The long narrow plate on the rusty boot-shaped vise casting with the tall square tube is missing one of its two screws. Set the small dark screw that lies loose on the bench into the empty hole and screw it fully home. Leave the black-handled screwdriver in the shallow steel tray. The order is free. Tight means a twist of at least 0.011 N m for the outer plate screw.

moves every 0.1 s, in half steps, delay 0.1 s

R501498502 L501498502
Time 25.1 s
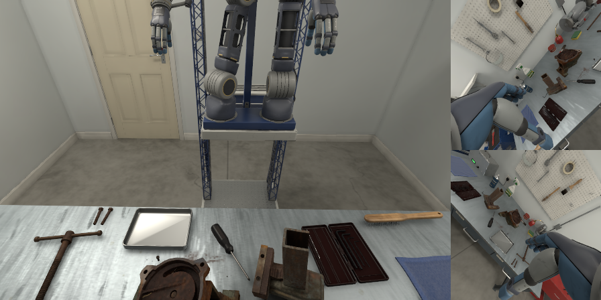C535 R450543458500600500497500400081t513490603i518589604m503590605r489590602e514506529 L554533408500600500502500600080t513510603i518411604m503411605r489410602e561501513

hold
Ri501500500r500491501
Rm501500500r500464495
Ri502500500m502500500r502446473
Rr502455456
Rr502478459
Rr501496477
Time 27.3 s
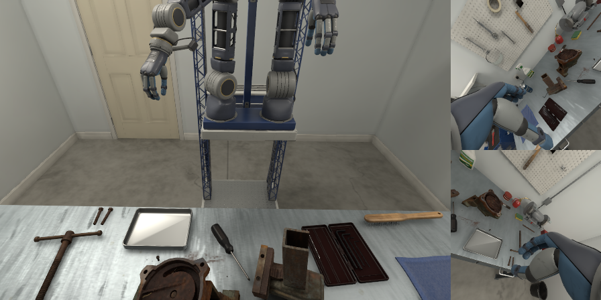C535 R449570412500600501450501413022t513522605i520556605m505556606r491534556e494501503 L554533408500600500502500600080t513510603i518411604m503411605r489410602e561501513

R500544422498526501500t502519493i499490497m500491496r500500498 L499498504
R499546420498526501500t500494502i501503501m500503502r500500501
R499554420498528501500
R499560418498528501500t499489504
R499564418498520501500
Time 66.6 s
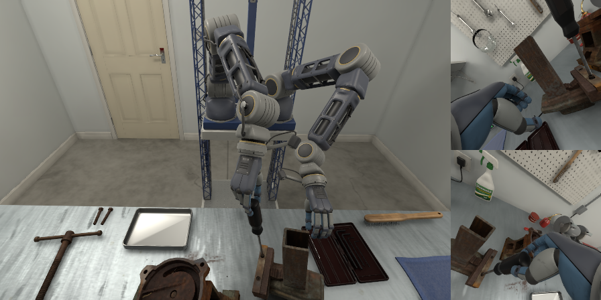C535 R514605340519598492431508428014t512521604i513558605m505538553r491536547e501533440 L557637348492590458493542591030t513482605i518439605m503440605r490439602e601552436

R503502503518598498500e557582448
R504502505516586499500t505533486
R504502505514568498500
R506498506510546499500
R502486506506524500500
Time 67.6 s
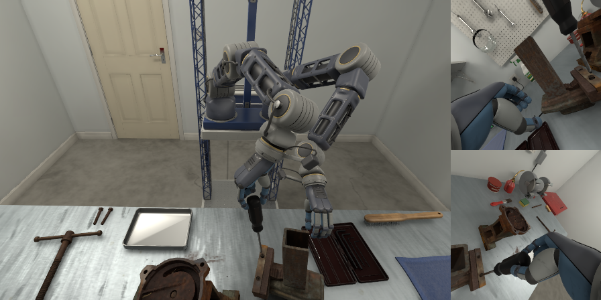C535 R514603340517598493409513462014t513521604i513558605m505538553r491536547e508542434 L557637348492590458493542591030t513482605i518439605m503440605r490439602e601552436

R501496504482408504500
R501498502482398504500 L501498502
R501498504482394502500e405466525
R501498502482396502500
R501498502482402502500
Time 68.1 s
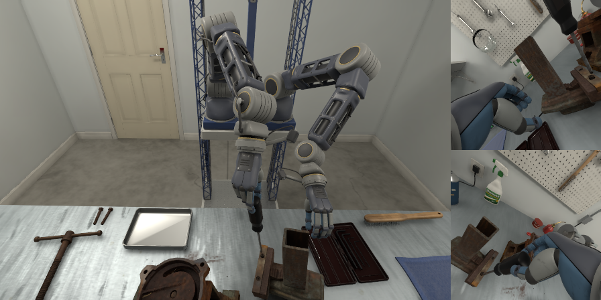C535 R514603341519598495475500403014t513521604i513558605m505538553r491536547e488530443 L557637348492590458493542591030t513482605i518439605m503440605r490439602e601552436

R503498501482406502500
R500496500484408501500
R498494501484408501500e371618464
R496492499484408501500
R494494500484406501500 L501498502
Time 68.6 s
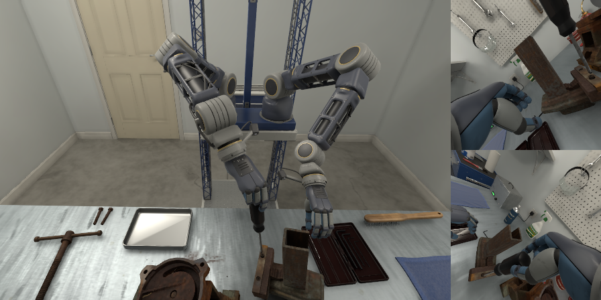C535 R515602341520598497556486418014t513521604i513558605m505538553r491536547e457552436 L557637348492590458493542591030t513482605i518439605m503440605r490439602e601552436

R496496501484404501500
R499502503485418501500
R501504504488438502500
R501502504492464502500
hold
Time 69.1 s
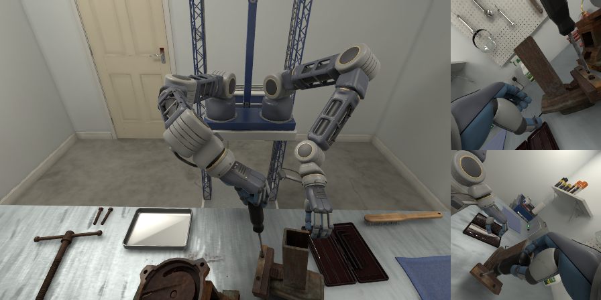C535 R514603341520598498593480470014t513521604i513558605m505538553r491536547e464571426 L557637348492590458493542591030t513482605i518439605m503440605r490439602e601552436

R499498504500498500500 L499498503
hold
R501498502500500500500
hold
hold
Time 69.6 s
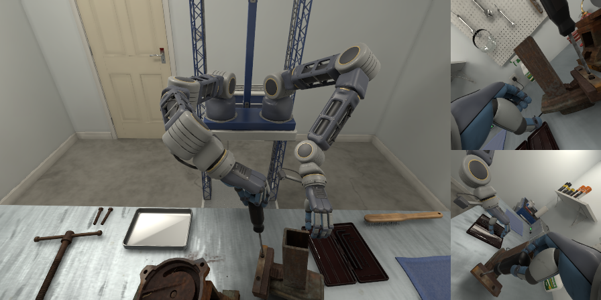C535 R515603341520598499594481471014t513521604i513558605m505538553r491536547e465571425 L557637348492590458493542591030t513482605i518439605m503440605r490439602e601552436

R501500502 L501498502
R501504502
R501510504
R501510504500502500500
R501506502504520499500
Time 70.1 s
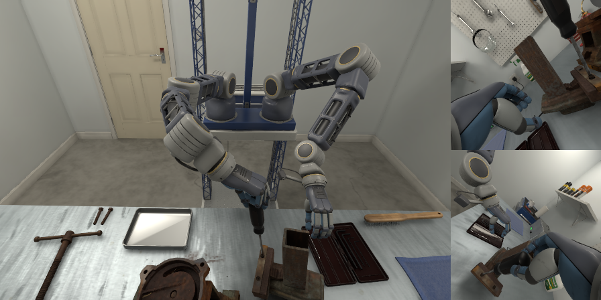C535 R515605341520598498593481470014t513521604i513558605m505538553r491536547e464572425 L557637348492590458493542591030t513482605i518439605m503440605r490439602e601552436

R501500502508542498500
R499500503512568498500e443452538
R501500504514586498500
R504502505516592497500
R501504504516592497500
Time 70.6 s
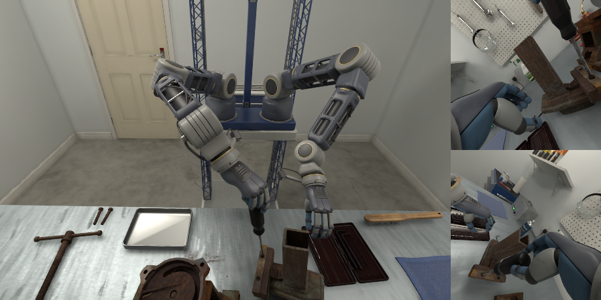C535 R515605340520598497558485420014t513521604i513558605m505538553r491536547e456555435 L557637348492590458493542591030t513482605i518439605m503440605r490439602e601552436

R501504502516590497500
R499504504516590497500
R499504504516590497500 L501498502
R499504503518594496500
R501502502518600496500e628490498
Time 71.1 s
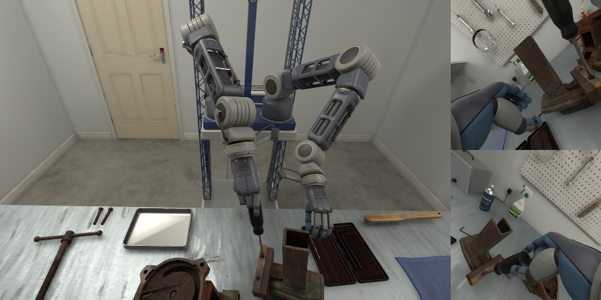C535 R514605340520598495479499402014t513521604i513558605m505538553r491536547e487531442 L557637348492590458493542591030t513482605i518439605m503440605r490439602e601552436

R503502501518604498500
R501502502518606498500 L499496503
R503502503518604498500
R503502503518596498500
R506502504516584497500
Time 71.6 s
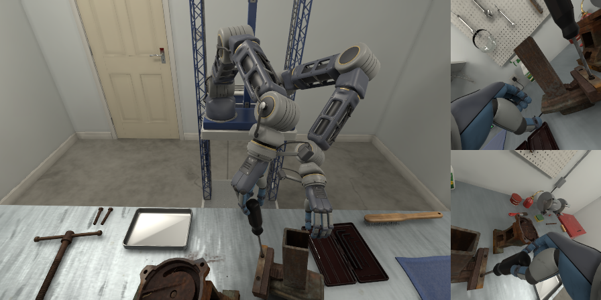C535 R514605340517598492410513459014t513521604i513558605m505538553r491536547e509542435 L557637348492590458493542591030t513482605i518439605m503440605r490439602e601552436

R504502505514568498500
R504496507510546499500
R502486508
R499480504500496500500
R499484503496474501500
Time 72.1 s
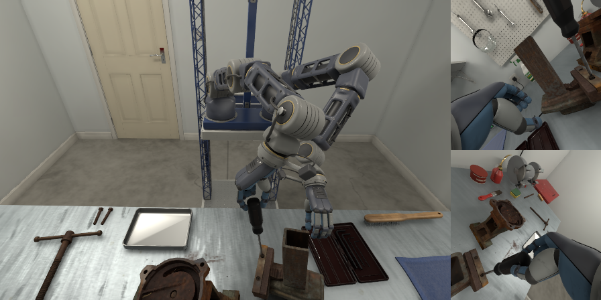C535 R514603340516598493402516491014t513521604i513558605m505538553r491536547e513556428 L557637348492590458493542591030t513482605i518439605m503440605r490439602e601552436

R501492502492452502500 L501498502
R501496504489430504500e466406549
R501496504484416503500
R501496504482406504500
R501498504482398504500
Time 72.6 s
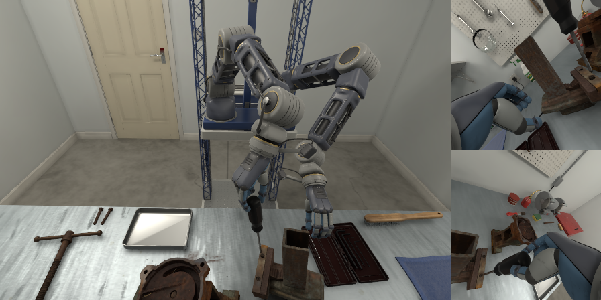C535 R514602340518598493427508432014t513521604i513558605m505538553r491536547e504534440 L557637348492590458493542591030t513482605i518439605m503440605r490439602e601552436

R501498504482396504500
R503498501482396502500 L499498503
R503498501484402501500
R501498502484406501500e353556481
R501496502484408501500
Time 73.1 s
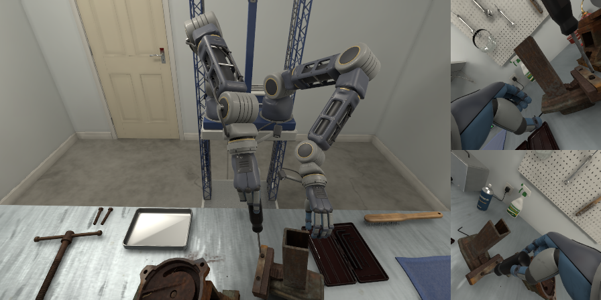C535 R515603341519598496511494401014t513521604i513558605m505538553r491536547e475534441 L557637348492590458493542591030t513482605i518439605m503440605r490439602e601552436

R496494499484408501500
R496494499484406501500
R494496500484404501500 L501498502
R497498503484404501500
R499502504485418501500
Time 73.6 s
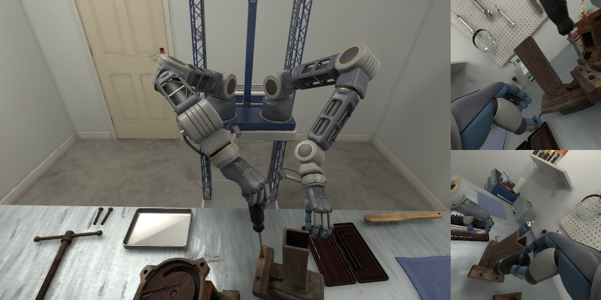C535 R514602340519598498582483445014t513521604i513558605m505538553r491536547e457564430 L557637348492590458493542591030t513482605i518439605m503440605r490439602e601552436

R501502504488440502500
R501500504494468502500
hold
L499498503
R501498502
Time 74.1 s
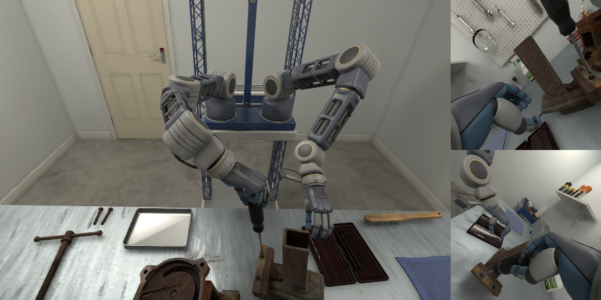C535 R514603341520598499594481471014t513521604i513558605m505538553r491536547e465571425 L557637348492590458493542591030t513482605i518439605m503440605r490439602e601552436

hold
hold
R501502502 L501498502
R503506501
R503510503
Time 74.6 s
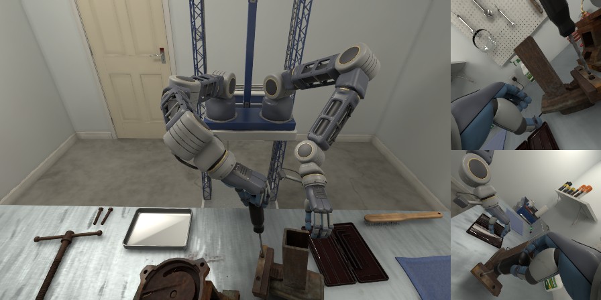C535 R515604340519598499594481470014t513521604i513558605m505538553r491536547e465571425 L557637348492590458493542591030t513482605i518439605m503440605r490439602e601552436

R501510504500504500500
R499506503502520499500
R501502502506540498500e451482524
R501500504511566496500
R501500504516588497500
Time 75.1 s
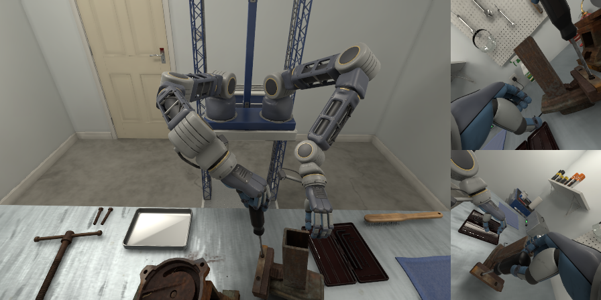C535 R515605340520598497581482445014t513521604i513558605m505538553r491536547e456566430 L557637348492590458493542591030t513482605i518439605m503440605r490439602e601552436

R501502504516594497500
R501504504516592497500
R499506504515590495500
R499506503515588495500 L501498502
R499504503516586497500
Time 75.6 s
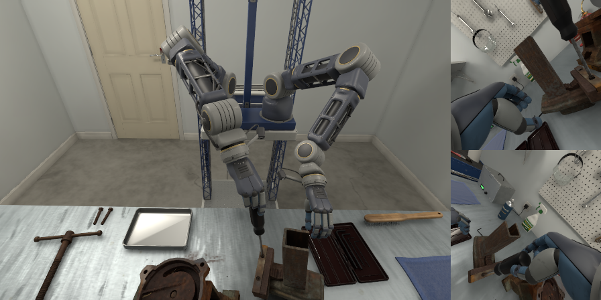C535 R515605340520598495513492401014t513521604i513558605m505538553r491536547e473536440 L557637348492590458493542591030t513482605i518439605m503440605r490439602e601552436

R499504503516590499500
R501504504516598499500
R501502504518604496500e614516488
R503502501518608496500 L499498503
R501502502518602498500
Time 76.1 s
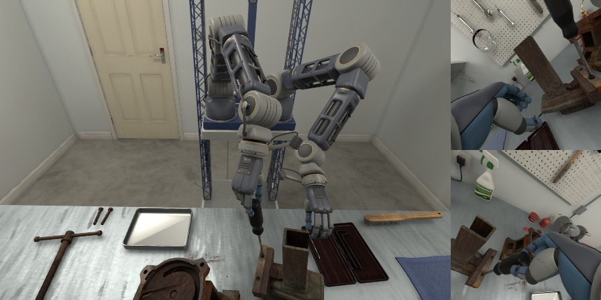C535 R514605340519598493431508428014t513521604i513558605m505538553r491536547e504534440 L557638348492590458493542591030t513482605i518439605m503440605r490439602e601552436

R503502503518594498500 L499496503
R501502504516584499500
R504502505512568498500
R504498507510550499500
R500488506506526500500
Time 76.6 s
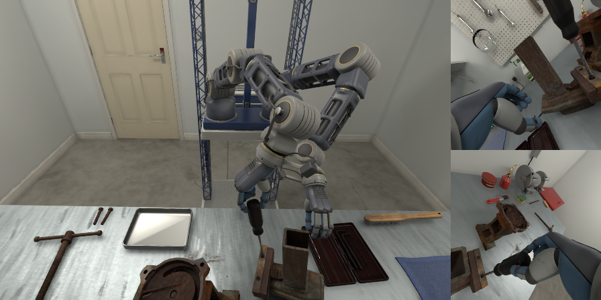C535 R514605340516598493402515490014t513521604i513558605m505538553r491536547e514556428 L557637348492590458493542591030t513482605i518439605m503440605r490439602e601552436

R499480504502502499500
R499482503496476501500
R499494503492456502500 L501498502
R499496504488436502500
R499496504486422502500e459410549
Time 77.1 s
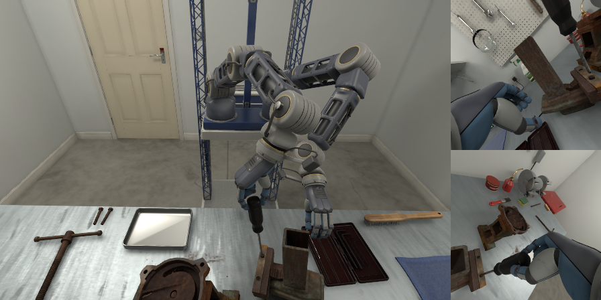C535 R514603340516598493407513464014t513521604i513558605m505538553r491536547e512544434 L557637348492590458493542591030t513482605i518439605m503440605r490439602e601552436

R501496504484412503500
R503498501482402504500
R503498501482396504500
R501498504482396504500
R501498504482400502500 L499498503
